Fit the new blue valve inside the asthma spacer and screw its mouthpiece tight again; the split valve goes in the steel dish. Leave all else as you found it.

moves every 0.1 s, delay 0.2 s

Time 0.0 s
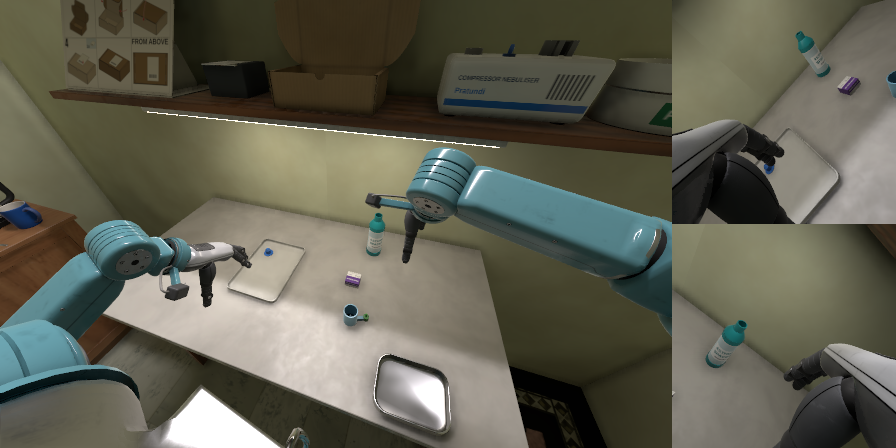C539 R539588341500600500545500589096t515488623i521606624m504606625e584546272 L435611331500600500455500410096t515512623i521394624m504394625e383591258

hold
R500501500 L500501500
Re500499499 Le501498498
Re499496498 Le501494496
Re498494497 Le502491494
R500501500e498493497 Le503490493
Re498492497 L500501500e503488492
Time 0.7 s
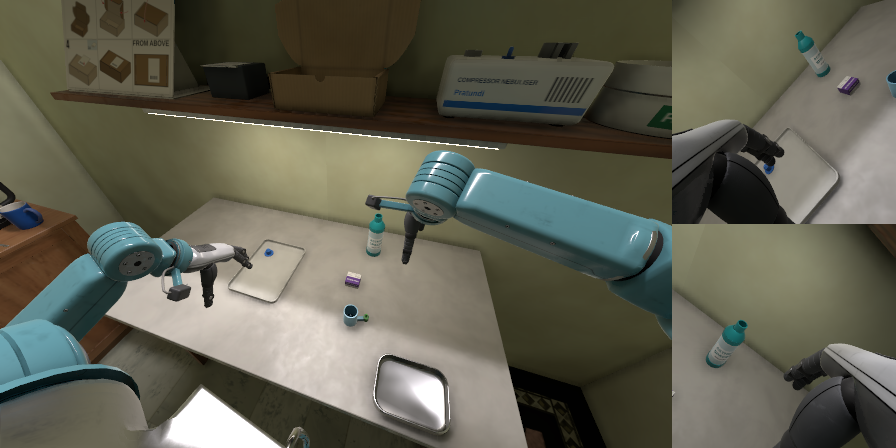C539 R539589342500600500545500590096t515488623i521606624m504606625e584546272 L435612332500600500455500410096t515512623i521394624m504394625e383592257

Re497491496 Le503487492
Re497490496 Le504486491
Re497489496 Le504485492
Re497489496 Le504485492
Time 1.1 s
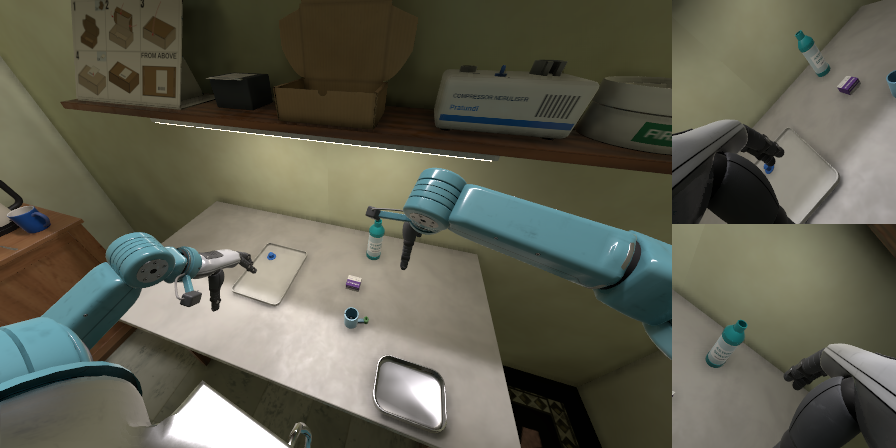C539 R540595343500600500545500589096t515488623i521606624m504606625e584549272 L436618333500600500455500410096t515512623i521394624m504394625e385593256

R500500500e497490497 L500500500e504486493
Re497491497 Le504488494
Re498492497 Le503489495
Re498494498 L500499500e502491496
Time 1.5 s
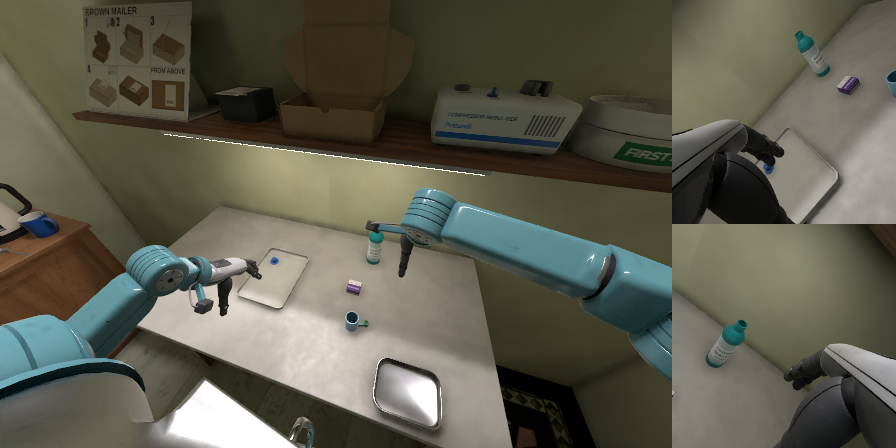C539 R541605345500600500545500590096t515488623i521606624m504606625e584554272 L437628335500600500455500411096t515512623i521394624m504394625e388596255

R500499500 Le502494497
hold
hold
hold
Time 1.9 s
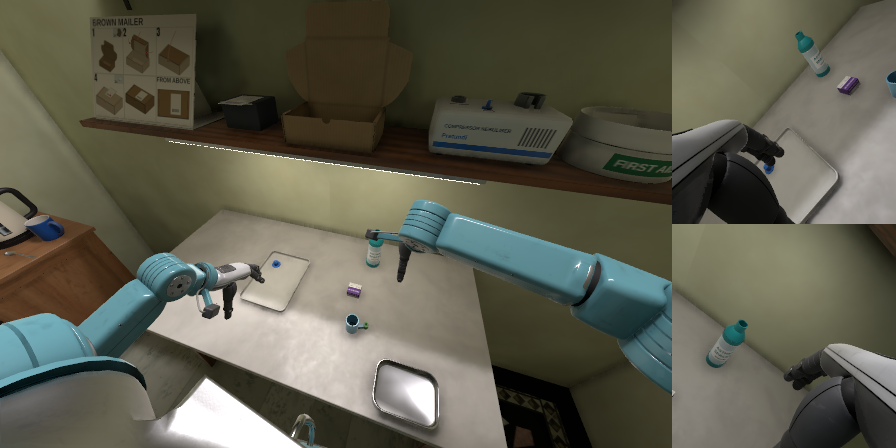C539 R541610346500600500545500590096t515488623i521606624m504606625e583557272 L437633336500600500455500411096t515512623i521394624m504394625e389598254

hold
B501501498
B508507487
B519516470
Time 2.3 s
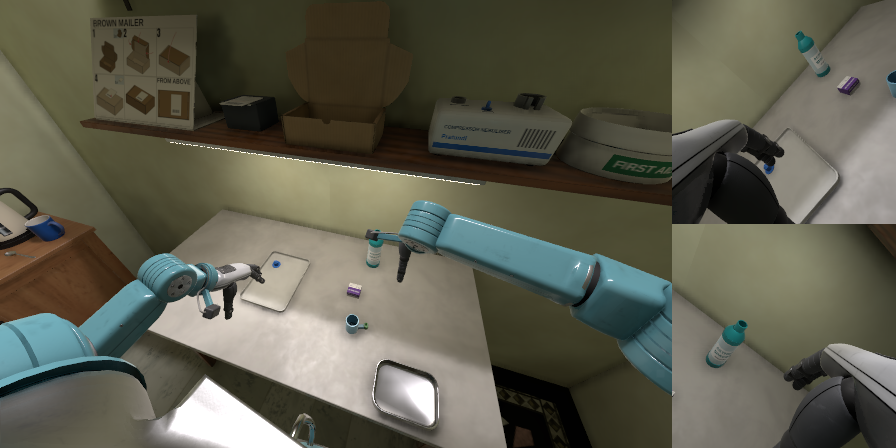C539 R541611346500600500545500590096t515488623i521606624m504606625e583557272 L437633336500600500455500411096t515512623i521394624m504394625e389598254

B529524456
B533527451
B530525456
B519517470
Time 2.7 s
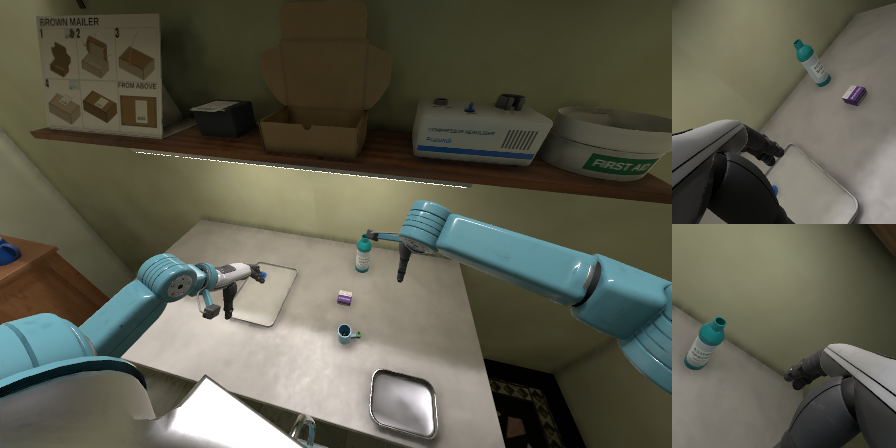C539 R542610346500600500545500589096t515488623i521606624m504606625e583557272 L437633336500600500455500410096t515512623i521394624m504394625e390598249

hold
hold
hold
hold
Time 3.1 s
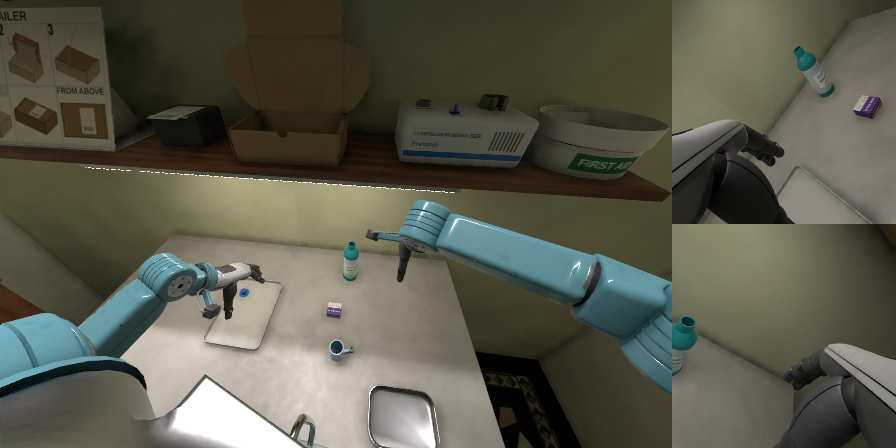C539 R542611346500600500545500590096t515488623i521606624m504606625e583557271 L437634336500600500455500411096t515512623i521394624m504394625e390598253

hold
hold
hold
hold
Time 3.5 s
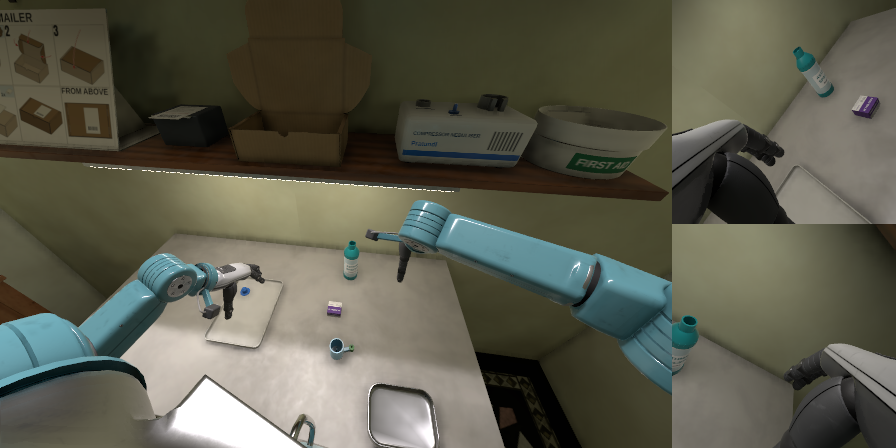C539 R541611346500600500545500589096t515488623i521606624m504606625e583557272 L437633336500600500455500411096t515512623i521394624m504394625e389598254

hold
R505510491502499508500t500501500i500499500m500499500 L511500508501500499500t500499500i500501500m500501500
R511519480505497516500t500506501i500494501m500493500 L523499516503500498500t500494501i500506501m500507500
R517527472507496521500t500511501i500489501m500488500 L535498523505500498500t500489501i500511501m500512500
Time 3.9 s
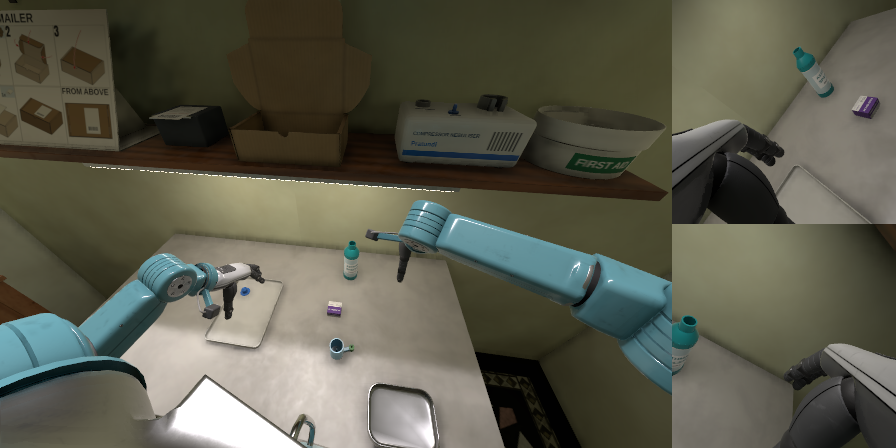C539 R541611346499600500544500590096t515488623i521606624m504606625e583557272 L438633336500600500455500410096t515512623i521394624m504394625e390598254

R518530468508496524500t500514501i500486501m500488500 L541498527506501498500t500486501i500514501m500512500
R517532467508496526500t500506500i500495500m500490500 L542498530506501497500t500498500i500502500m500499500
R517532467508495526500t500505500i500496500m500495500e535527441 L543498530506500497500t500489501i500506501m500503500
R517533468508495526500t500504500m500499500e527522442 L544498530506500497500t500498500i500501500
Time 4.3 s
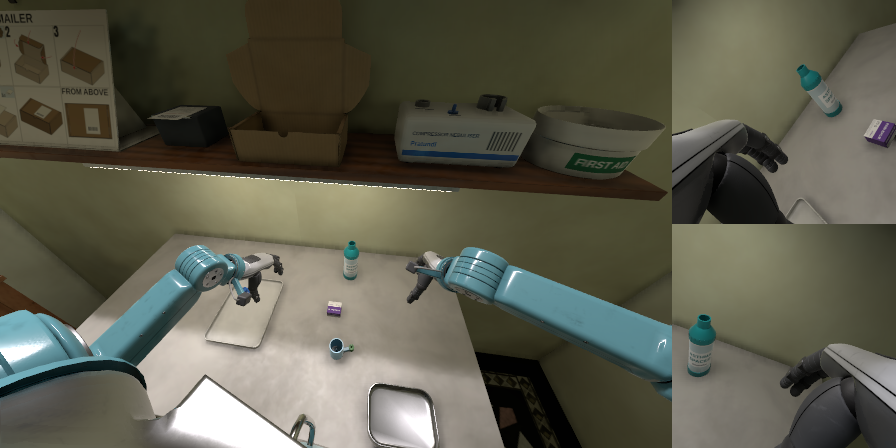C539 R547622334468594510539504592076t515501625i521592626m504594625e601568257 L453633347503600507455508411077t515499625i521408626m504406625e396604265

R517533468508496526500t500512500i500492500m500497500e520518447 L544498530506501497500t500497500i500503500
R516534468508496526500t500502500i500500499m500499500e513512457 L544499530505501497500i500501499m500504500
R513535469509495526500t500498500i500501500 L544500530505500497500t500490500i500505500m500504500
R508537473509496526500t500495500 L544501531505500497500t500500499i500500499m500502500
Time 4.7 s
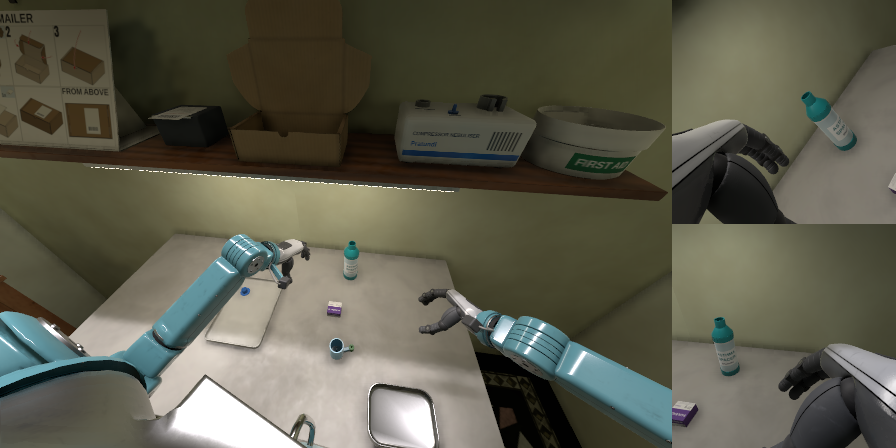C539 R552635321435574517531505595064t515509625i521587626m504589625e613578233 L471632360507599515455516412072t515496625i521410626m504408625e410610278

R501540478509497525500 L544502531505500497500t500493500i500505500m500503500
R488540486508497522500 L543502531504501498500t500505500i500498500m499500500
R477539492506496519500 L543502530504501498500m500499500
R475529498504497513500 L541501528504500498500m500499500
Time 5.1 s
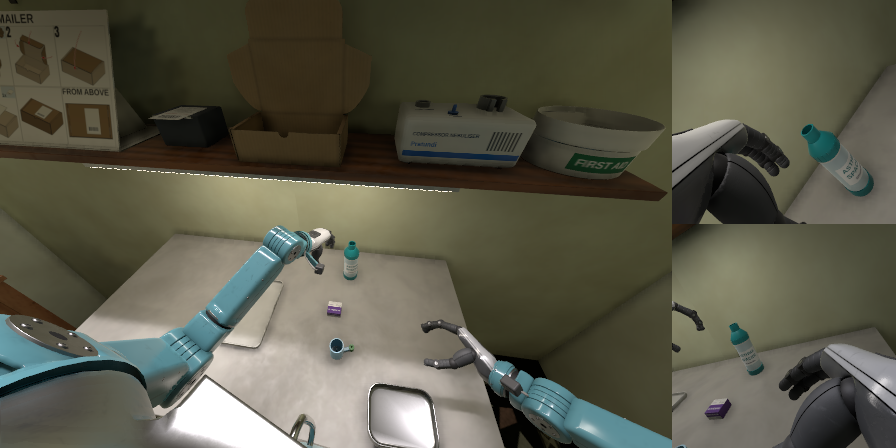C539 R554651310412544520524503597069t515505625i521589626m504589625e613581228 L491633373511597521455524414063t515491625i521414625m504412625e427612289

R480519501502499507500 L538502526504500498500
R490510502501500503500 L530501521503500498500
R497503501 L522501515502500498500
L511501508
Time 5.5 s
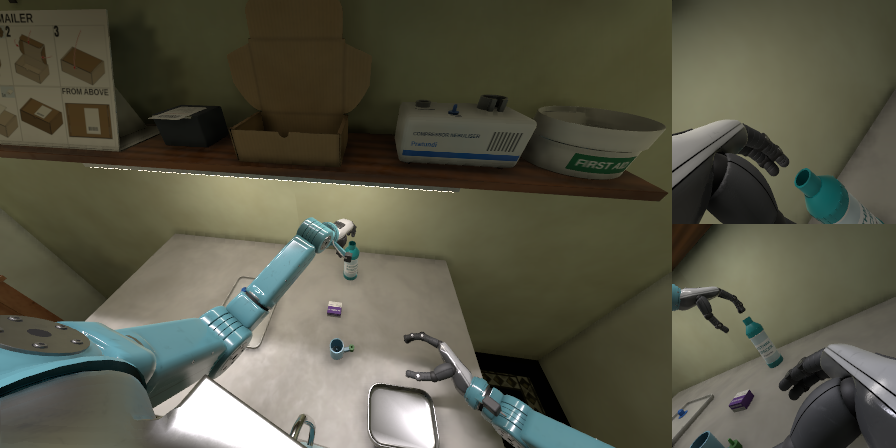C539 R544661309406528519520501598069t515505625i521589626m504589625e600594235 L508633385513596526455529415070t515496625i521411626m504411625e443610297

hold
R500500500
hold
hold
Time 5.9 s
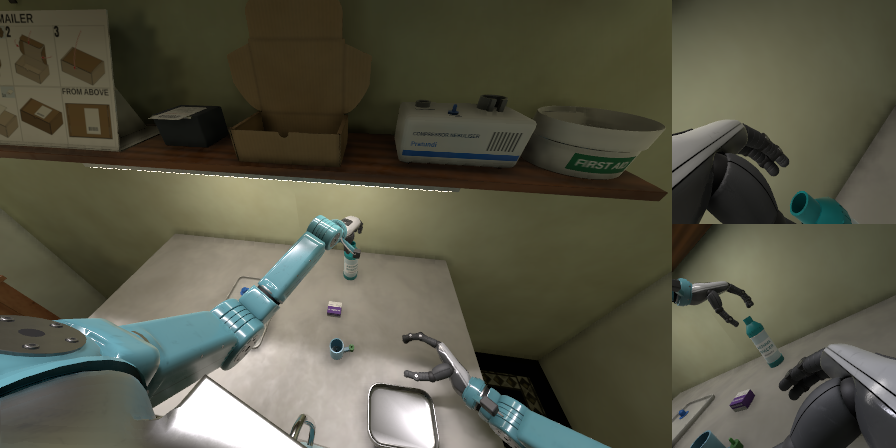C539 R544662309406527519520501598069t515505625i521589626m504589625e599595236 L512633388514595527456530416070t515496625i521411626m504411625e448608300

hold
L501506502495500503500
L501512504488500506500e508487518
L502515505485500508500e508481525
L501516505485500508500e511480523
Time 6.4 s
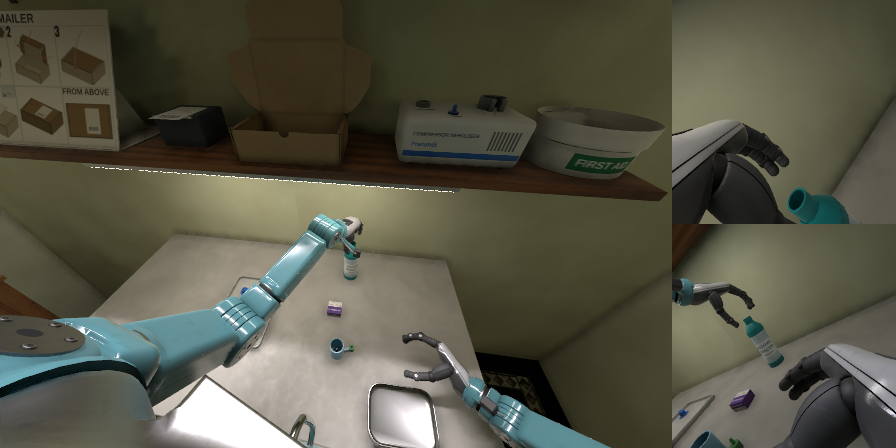C539 R544662309406527519520501598069t515505625i521589626m504589625e599595236 L512635388512597522455525414070t515496625i521411626m504411625e449607301

L500518503488500506500
L501520502491500504500
L500521501495500503500
L500519501
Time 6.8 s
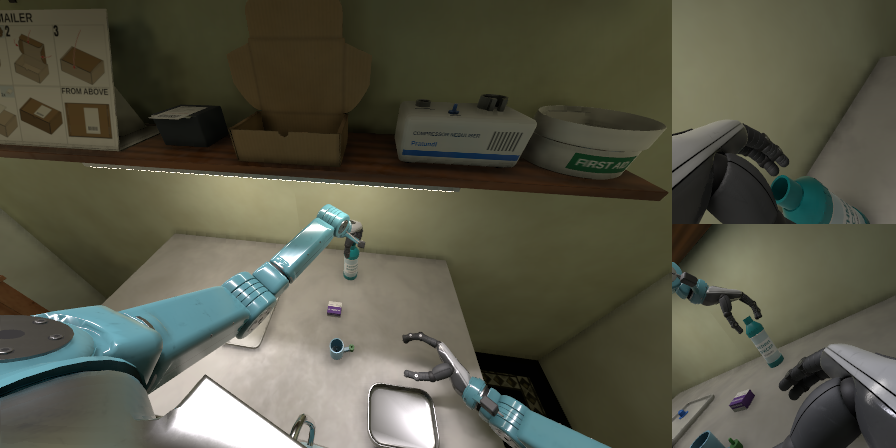C539 R544661309406527519520501598069t515505625i521589626m504589625e599595235 L512642389502600503454503411070t515496625i521411626m504411625e453599310

L500512500
hold
hold
L500500500t500499500i500502500m500503500
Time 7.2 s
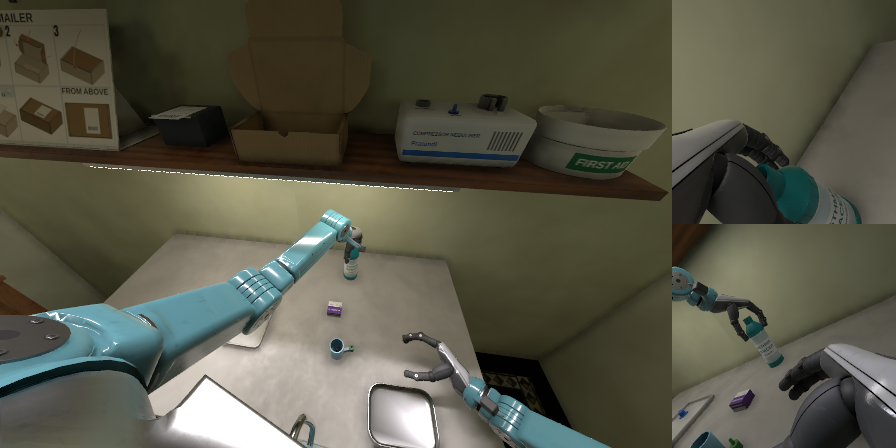C539 R544661309406527519520501598069t515505625i521589626m504589625e599595235 L512649389500600500454499411070t515496625i521411626m504411625e456598311

Lt500493500i500508500m500508500
Lt500490500i500511500m500512500
Lt500490500i500511500m500512500
Lt500490500i500511500m500511500
Lt499500500i500502500m500502500
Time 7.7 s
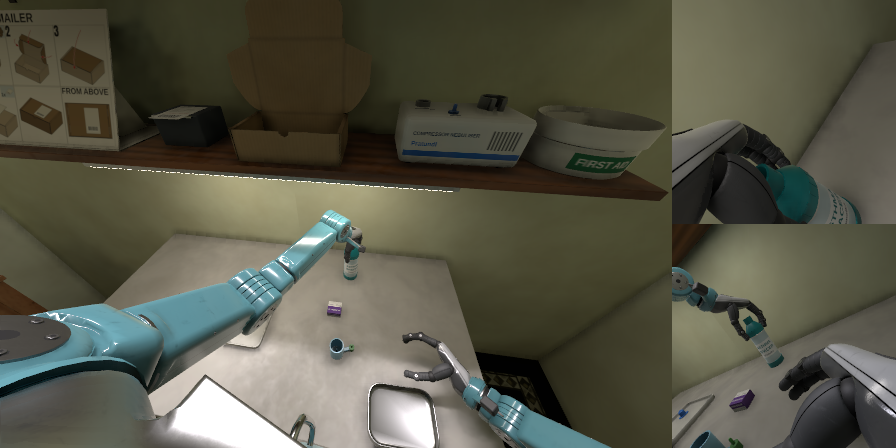C539 R544661309406527519520501598069t515505625i521589626m504589625e599595235 L512649389500600500454500411057t515490625i521418626m504418625e456598311

Lt500488499i500507499m500503499
Lt502473494i499515496m500507497
Lt503462489i499523494m501512496
hold
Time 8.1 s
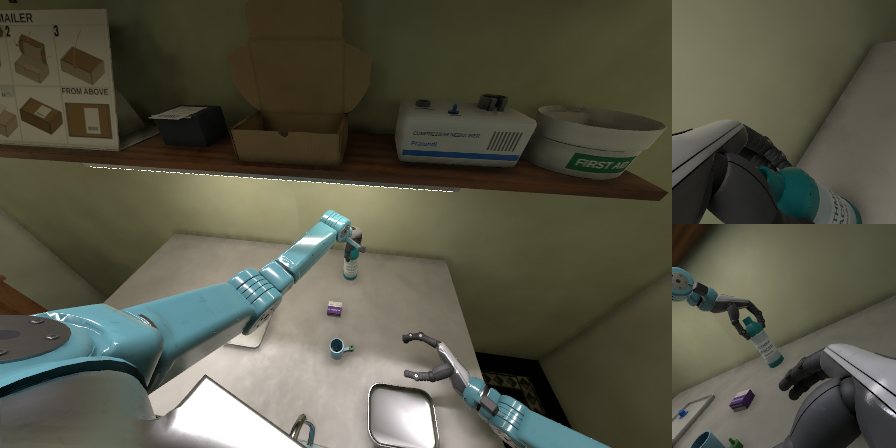C539 R544661309406527519520501598069t515505625i521589626m504589625e599595235 L512649389500600500454500411048t515487625i521424626m504424626e456598311

Lt503462489i499527493m501516496
hold
Lt503462488
L500498499t503464489i499524493m501514496
L501490497500502500500t503466490i499523494m501513496
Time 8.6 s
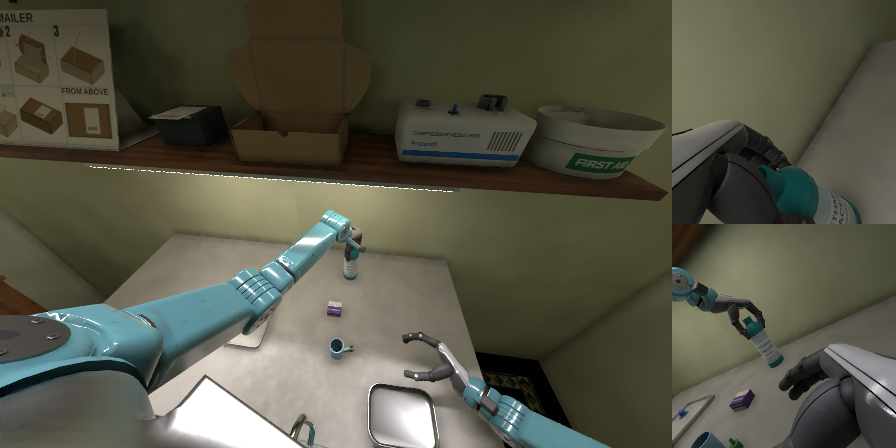C539 R544661309406527519520501598069t515505625i521589626m504589625e599595235 L512649389500600500454500411045t515485625i521425625m504425625e456598311

L501483493500506500500t502467491i499522494
L503487482500517500500t502468492i498521495
L506495470500527500500m500512497
L507499460500535500500
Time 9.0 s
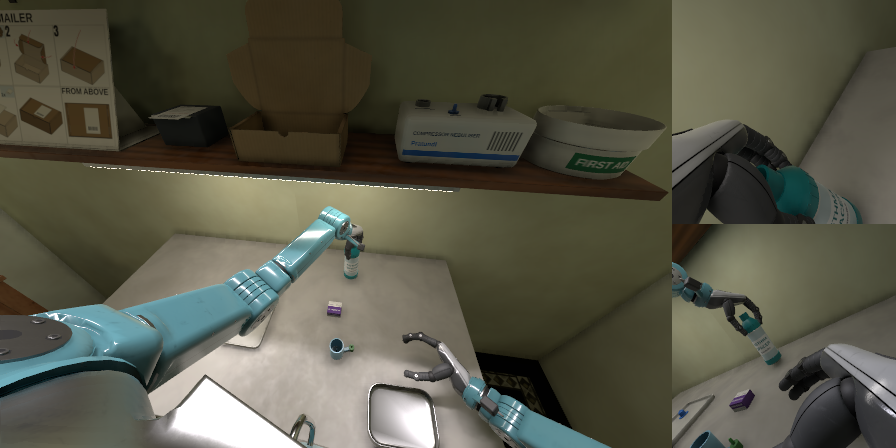C539 R544661309406527519520501598069t515505625i521589626m504589625e599595235 L512644387500600500448500415045t515485624i522425625m504425625e455598311

L508499456499540500500t502469492
L509500456499542500500
L508500459499542499500i500521495
L507500464499542499500
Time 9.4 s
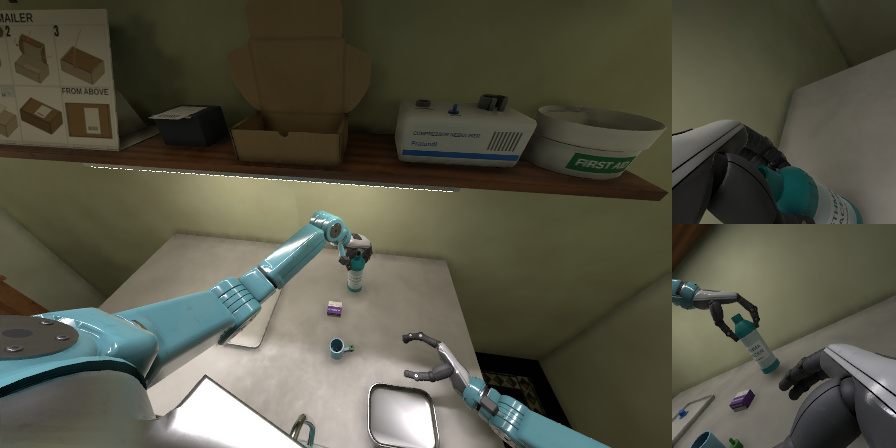C539 R544661309406527519520501598069t515505625i521589626m504589625e599595235 L515644373499600501416500446045t516485624i521425625m503425626e446602308

L506500470499543500500
L505500473499543500500
L506499474499542500500
L506499475499542500500
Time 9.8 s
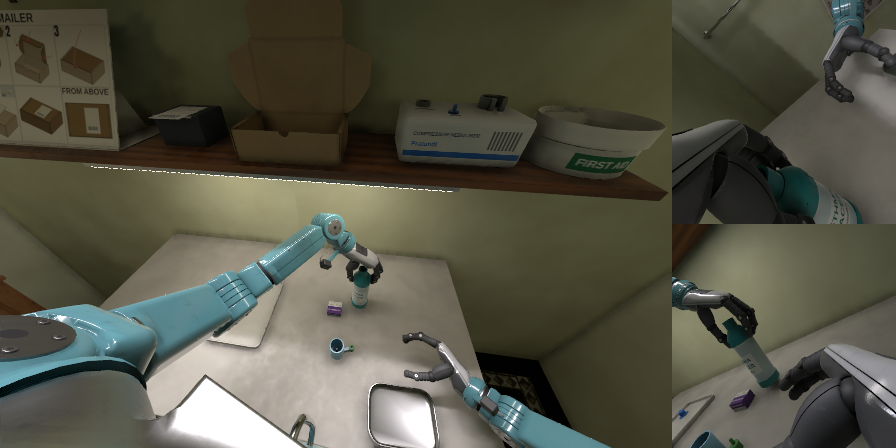C539 R544661309406527519520501598069t515505625i521589626m504589625e599595235 L518644356500600501401500512045t516485624i522425626m503425626e444600311

L505499475499542500500
L505499474499542500500
L505499474500542500500
L505500475500542500500e529482507
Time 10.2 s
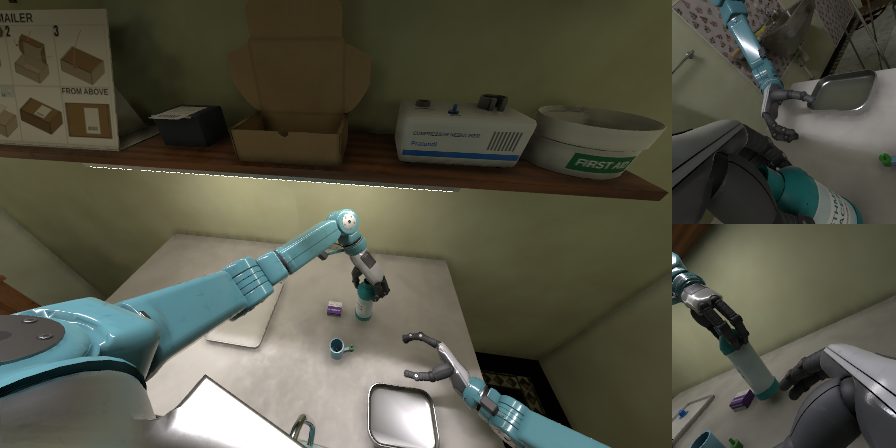C539 R544661309406527519520501598069t515505625i521589626m504589625e599595235 L520644345500600500426500567045t516485624i522425626m503425626e452594315

L505500477500542501500e528478508
L504499479500541501500e529478505
L504499479500541500500e530482502
L504499479499542500500e529483498
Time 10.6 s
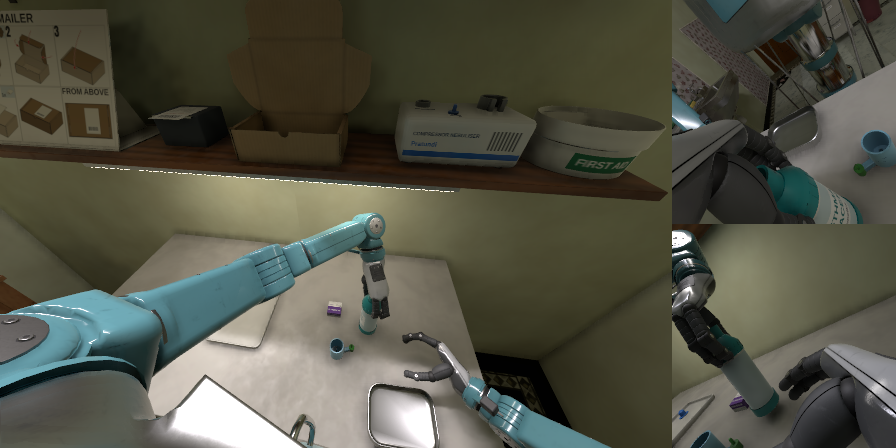C539 R544661309406527519520501598069t515505625i521589626m504589625e599595236 L522644334500600501479499598045t516485624i522425626m503425626e464587318

L504500480500542501500e528485496
L504500481500541500500e524487495
L504499480500541500500e520488495
L504499480500542500500e518488496
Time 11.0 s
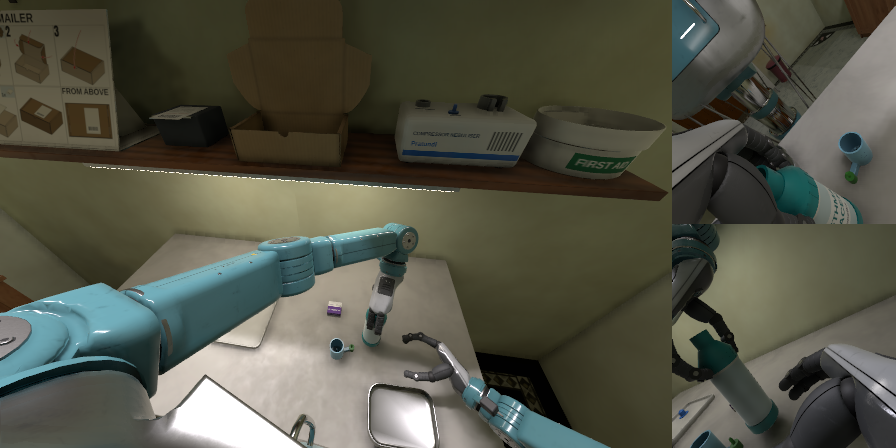C539 R544662309406527519520501598069t515505625i521589626m504589625e599595236 L523644327500600500532500595045t516485624i522425626m503425626e475580317

L504500480500541501500e515492495
L503500482500537501500e511496495
L503500484500532500500e508498496
L502503488499524500500
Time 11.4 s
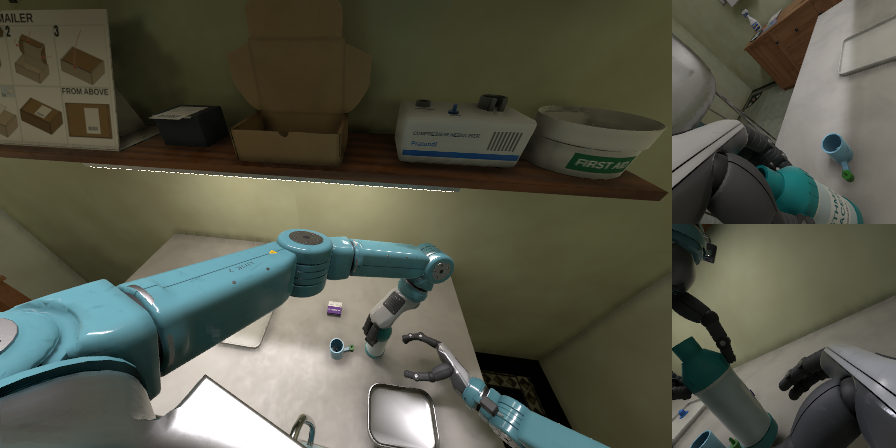C539 R544661309406527519520501598069t515505625i521589626m504589625e599595235 L525644317500600500584500553045t516485624i522425626m503425626e483575315

L501507492499516500500
L501511496500508500500
L501512499
L500508500
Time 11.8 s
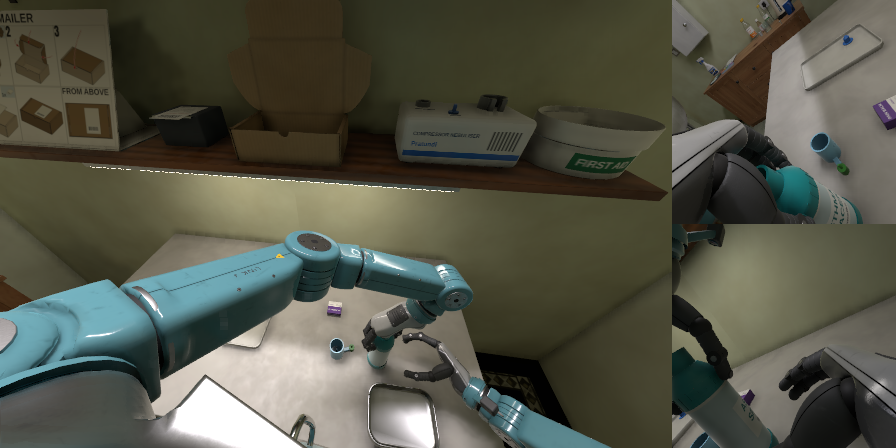C539 R544661309406527519520501598069t515505625i521589626m504589625e599595236 L526646313500600500597500524045t516485624i522425626m503425626e485575313

L500503500
hold
L500500500
R498500500t500502500i500498500m500498500 Lt501477496i498516497m501510498
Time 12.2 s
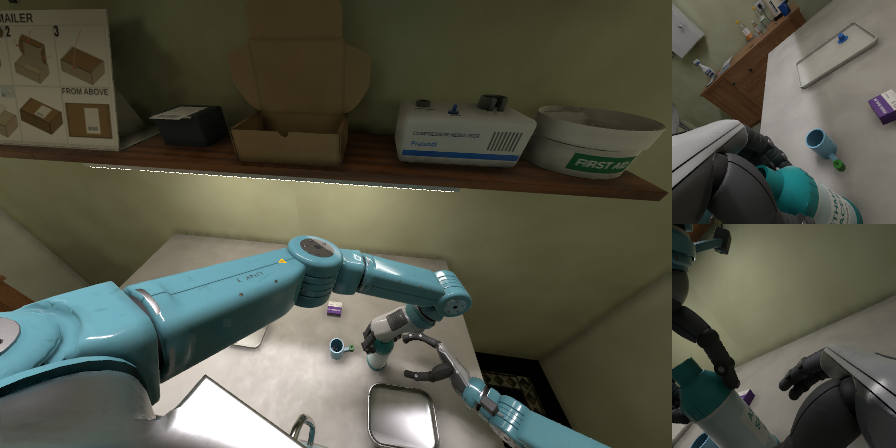C539 R544661309406527519520501598069t515505625i521589626m504589625e599595235 L526649313500600500597500523045t516485624i522425626m503425626e486577312

R490503502t500503500i500499500m500499500 Lt500492499i499505499m501503499
R480506504t500510500i500495500m500497500 Lt500501500i500499500m500499500
R473508506t500502500i500499500m500499500 Lt500501500i501499500
R471508506t500498500 Lt500501500i501498500m500498500
R471509505 Lt500501500i500498500m500498500
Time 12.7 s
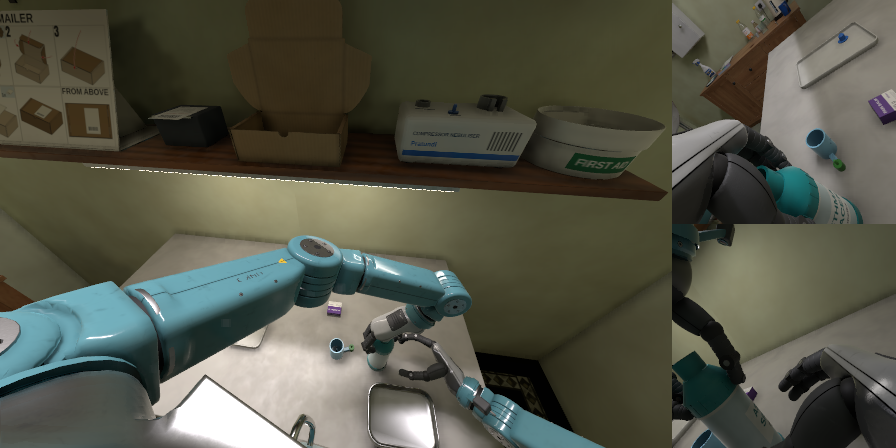C539 R540663310406527519520501598064t515509625i521587626m504588625e596596236 L526649313500600500597500524048t515487624i521424626m504424626e486577312

R471508506t500497500 Lt500504500i500495500m500494500
R470508506 Lt500508500i499490500m500490500
R471508506t500502500i500498500m500497500 Lt500508500i499490500m500490500
R475507504t500508500i500492500m500492500 Lt500505500
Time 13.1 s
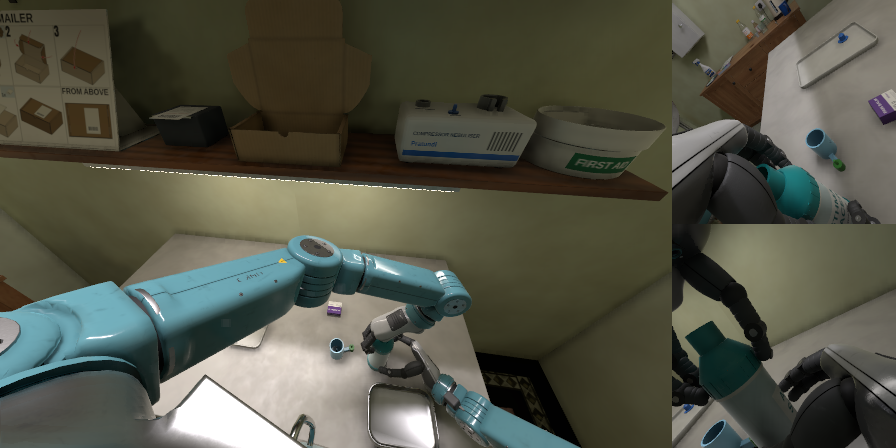C539 R529666312406527519520501598065t515507625i521587626m504587625e588601239 L526649313500600500597500524052t515488625i522421626m503422626e486577312

R481506503t500511500i500489500m500488500
R490503502t500511500i500489500m500488500
R497501501t500510500i500488500m500488500 Lt500499500m501500500
Rt500510500i500488500m500489500
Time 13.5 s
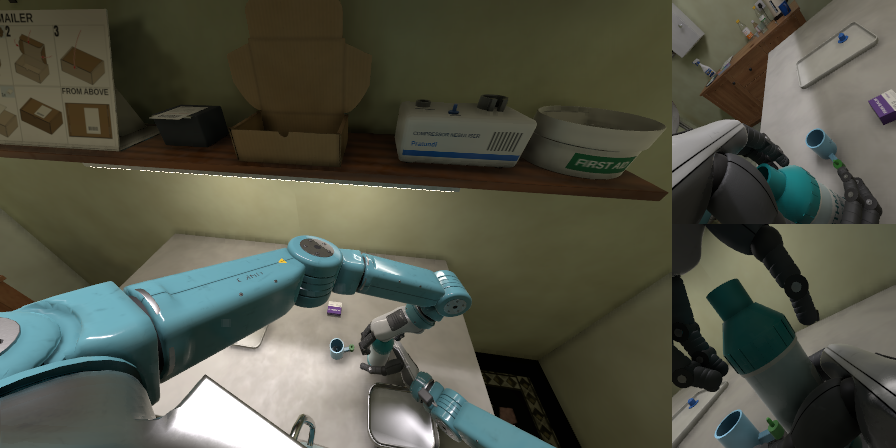C539 R517669315406527519520501598051t515513625i521580626m504579625e580605241 L526649313500600500597500524071t515496625i521411626m503411626e486577312

Rt500503500i500494500m500495500
Rt500504500i500493500m500494500
Rt500505500i500499500m500495500
Rm500494500
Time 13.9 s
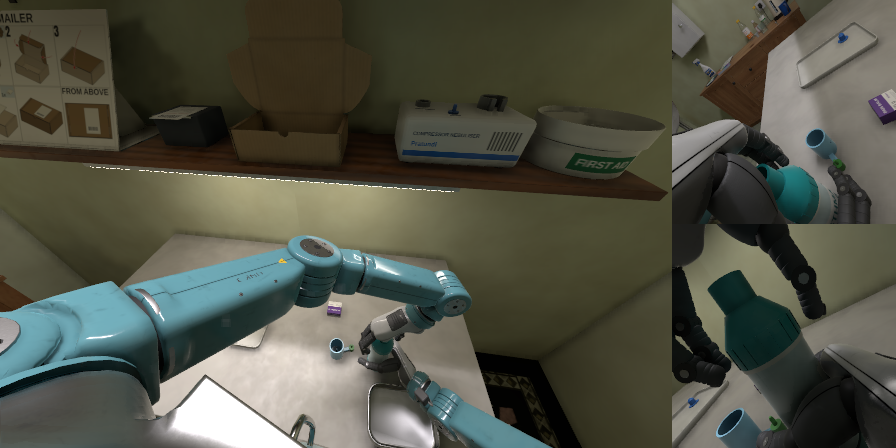C539 R516670315406527519520501598027t515524625i521566626m504566625e579605241 L526649313500600500597500524070t515496625i521411626m504411626e486577312

Rt500499500m500494500
Rm500494500
Rm500494500
Rm500494500
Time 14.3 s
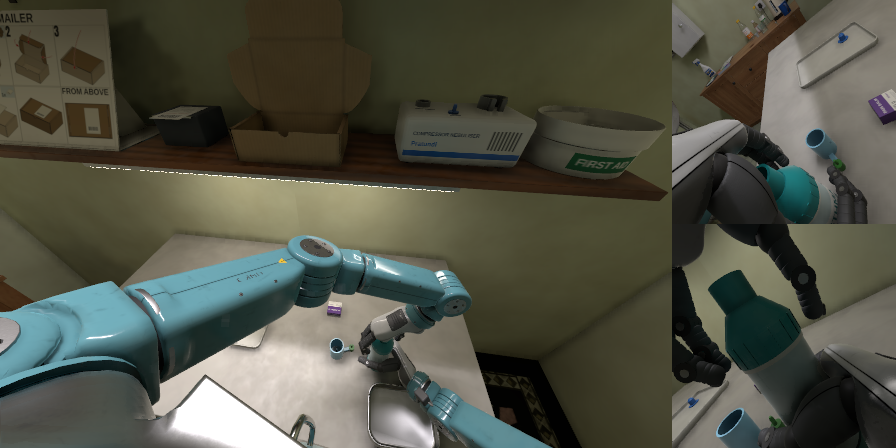C539 R516670315406527519520501598021t515527625i521566626m504561626e579605241 L526649313500600500597500524070t515496625i521411626m504411626e486577312

Rt500504499i500498499m500499499
Rt501518496i500489497m500497497
Rt503530489i499481493m500493495
Rt504534485i499478491m501490495
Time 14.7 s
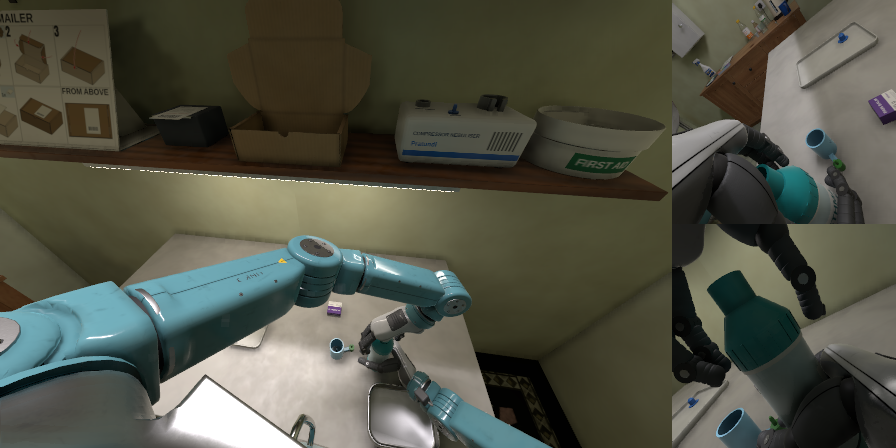C539 R516670315406527519520501598020t515525625i521566626m504553626e579605241 L526649313500600500597500524070t515496625i521411626m504411626e486577312

Rt503528487
Rt503524490i499486495m500496498
Rt503523491
hold
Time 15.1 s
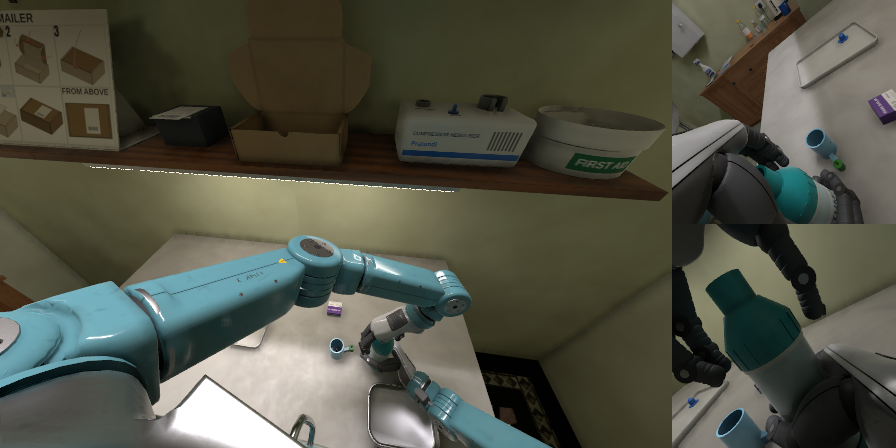C539 R516669315406527519520501598000t516539620i522555621m505547621e579605241 L526649313500600500597500524070t515496625i521411626m504411626e486577312

hold
L501500499
Lt500498500i500502500m500503500
L501500499t500492500i500507500m500508500
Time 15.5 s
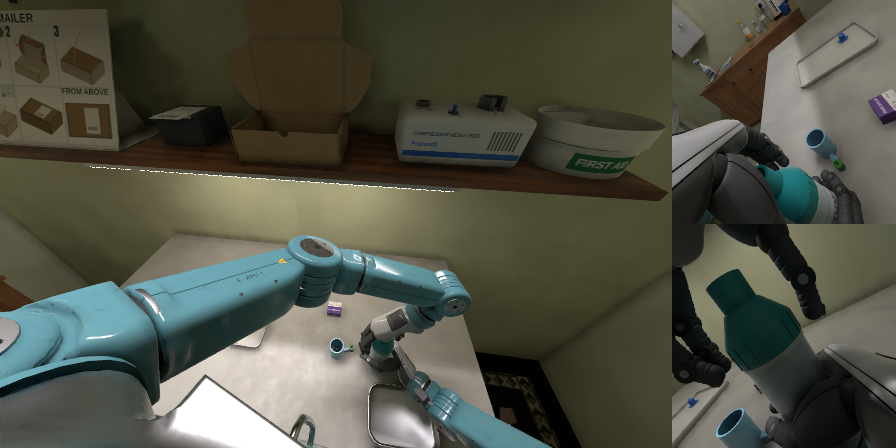C539 R516669315406527519520501598000t515537621i521555622m504547621e579605241 L526649313500600500597500524070t515496625i521411626m504411626e486577312

Lt500489500i500511500m500512500
Lt500489500i500511500m500512500
Lt500490500i500512500
Rt503524490m501496498 Lt500502500i500501500m500501500
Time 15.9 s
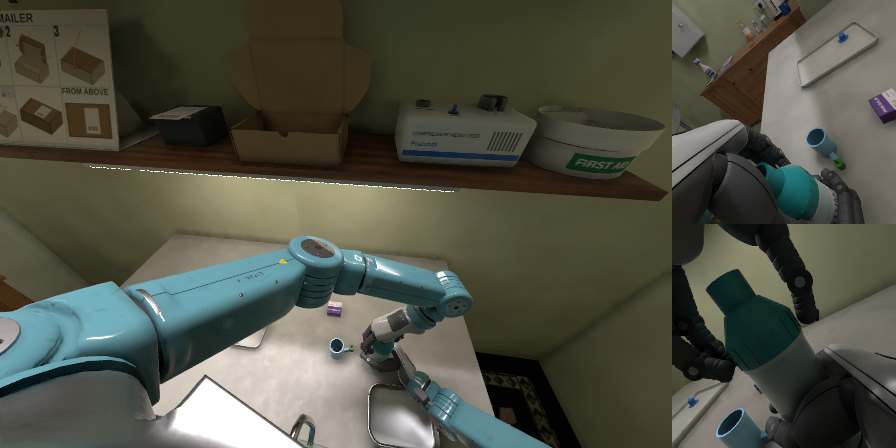C539 R516669315406527519520501598000t515537621i521555622m504547621e579605241 L526649313500600500597500524052t515487625i521419626m504421626e487577312

Lt501488498i500508498m500505498
Lt502473494i499516496m500509497
L500500501500498500500t503462489i499523494m500513496
L500500500500489500500
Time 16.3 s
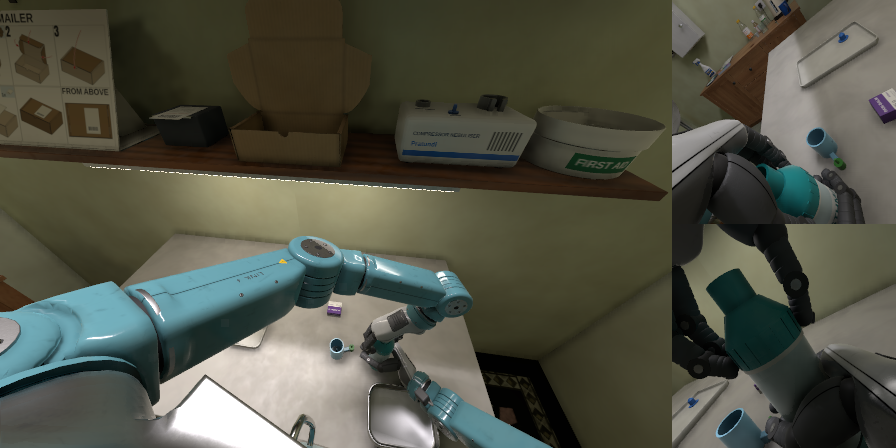C539 R516670315406527519520501598000t515538621i521555622m505546621e579605241 L526649313500600500597500524047t516486625i521423625m504424626e487577312

L500500500500476500500t503462488i499526493m501516495
Ri499488496m500495497 L500500500500461500500t505462488
L500500500500449500500t508462488
L499500500500444500500t510463489i498524494e471508514
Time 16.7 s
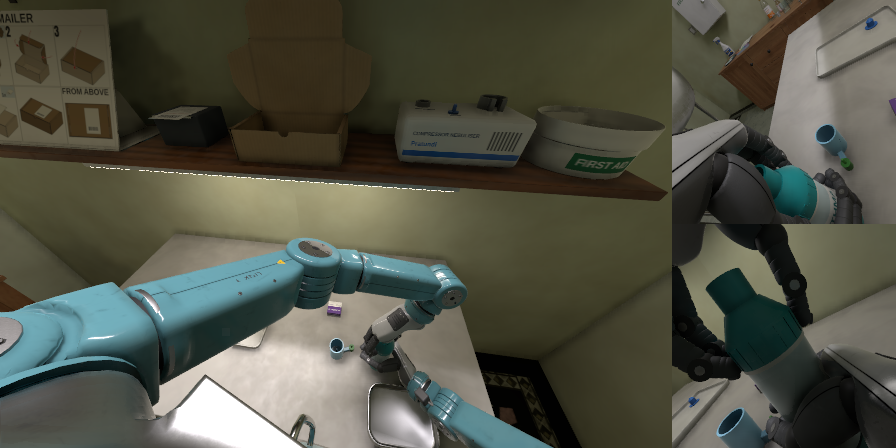C539 R516669315406527518520501598000t515538621i522555622m505546621e579605241 L526649313500600500589500546045t511484624i522424625m504424625e486578312

R499500501 L499500500500443500500
L499500500500443500500t506465490i498523494m500515496
L499500500499443499500t504466490m500514496
L500500500500443499500t503467491i498522495e443515509
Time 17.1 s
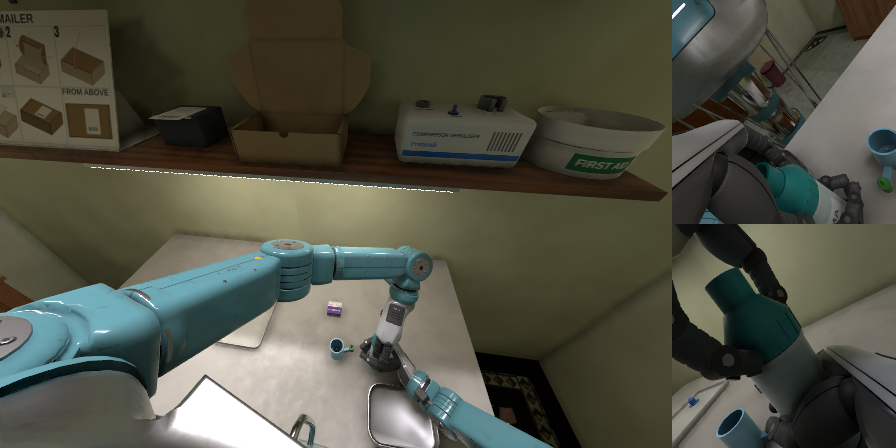C539 R516670315406527518520502598000t515538621i522556622m506546620e578605241 L526649313500600501528499596045t516484624i522424625m504425625e475582316

L500500500500443500500i499522495m501513497
L499500500500444499500t502468491
L499500500500444499500
L499500499500445499500
